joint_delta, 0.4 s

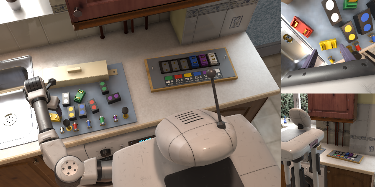R joints -88 104 90 84 76 91 29, 644 406 68, 1 -1 -100, -42 -91 0, 70. Torso joints 616. Base. Camera -58 200 1252, 49 -14 -86, -30 -95 -1

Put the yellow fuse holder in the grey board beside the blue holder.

R495480517518519477496500 B500500500
